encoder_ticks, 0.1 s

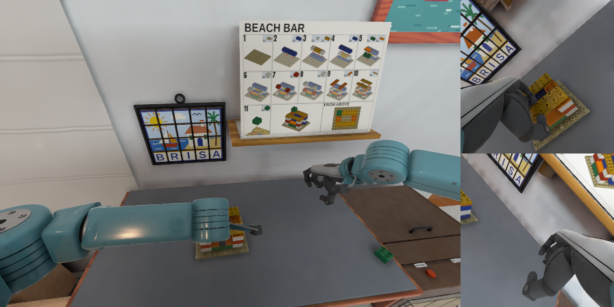R joints 72 90 -68 128 61 -57 46, 445 -380 152, 0 1 -100, 100 0 0, 26, tips 16 18 106, 17 75 107, 6 43 75. L joints 86 5 -95 104 42 -87 95, 442 -76 87, -5 -3 -100, -99 13 5, 16, tips 18 -25 107, 18 -67 107, 6 -45 65. Torso joints 274. Base. Head -16 34. Camera 166 -24 548, 80 -23 -56, -28 -96 0
2863,3073,1269,3499,2740,1397,2576,26,16,18,106,17,75,107,6,43,75,3030,2103,971,3228,2527,1054,3125,16,18,-25,107,18,-67,107,6,-45,65,274,0,0,2048,1866,2434

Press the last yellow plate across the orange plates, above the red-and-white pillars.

2862,3073,1269,3499,2740,1397,2576,25,16,18,106,17,75,108,6,44,75,3024,2106,971,3226,2525,1060,3127,12,18,-27,105,18,-63,106,6,-45,64,274,0,0,2048,1867,2434
